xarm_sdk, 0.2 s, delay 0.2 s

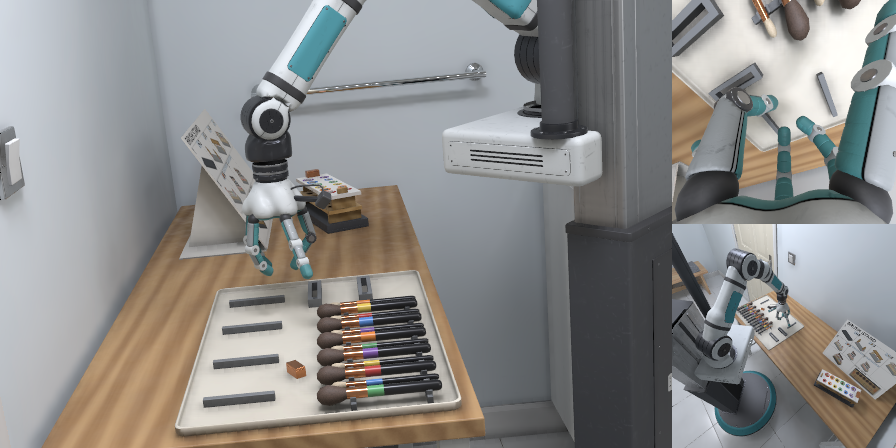R 303 499 96, 1 1 -100, 60 80 2, 34, tips 0 -25 146, 113 -37 129, 14 20 147, -14 20 146, -110 -36 132. Base. Camera -885 1477 571, 70 -66 -26, -70 -71 -10
arm.set_servo_cartesian([303.0, 498.8, 96.1, 179.0, 0.3, 143.2])
arm.set_gripper_position(181)
arm.move_thumb(0.0, -25.3, 146.3)
arm.move_index(112.6, -36.7, 129.4)
arm.move_middle(14.2, 20.2, 146.5)
arm.move_ring(-14.2, 20.0, 146.4)
arm.move_little(-109.8, -35.9, 131.9)
base.move(0.0, 0.0, 0.0)

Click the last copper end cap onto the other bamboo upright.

arm.set_servo_cartesian([211.3, 577.3, 87.5, 179.5, -0.2, 156.3])
arm.move_thumb(0.0, -25.4, 146.3)
arm.move_index(112.6, -36.4, 129.5)
arm.move_middle(14.0, 19.9, 145.7)
arm.move_ring(-13.7, 20.5, 145.7)
arm.move_little(-113.6, -37.0, 128.1)
